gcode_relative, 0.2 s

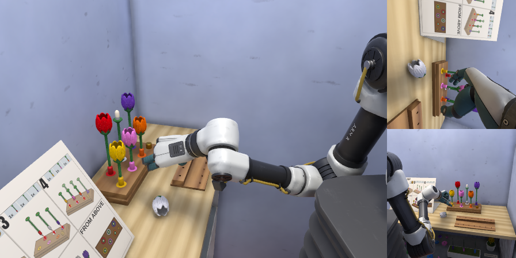R 419 -391 126, 15 -72 -68, 98 20 1, 63, tips 15 8 124, 24 86 125, 6 86 126, -10 40 66, -22 39 60. Base. Camera 412 277 597, -9 -87 -48, -100 9 3

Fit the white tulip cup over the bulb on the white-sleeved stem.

G91 G1 X0.7 Y-0.1 Z-0.4 A0.0 B0.0 C0.0 S63.3
M100 (base) 5.4 38.0 1.0
